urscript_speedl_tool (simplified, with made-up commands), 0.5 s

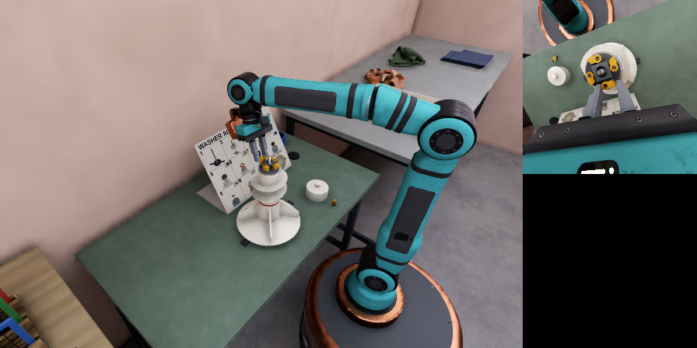R -3 616 843, 21 95 -22, -72 0 -69, 25. Base. Camera 921, 0 64 77, 100 0 0

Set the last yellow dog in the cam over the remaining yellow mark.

speedl(in_tool([-0.004, -0.001, 0.019, 0.00, 0.00, 0.00]), a=5)
rq_move(203)
set_base([0.000, 0.000, 0.000])
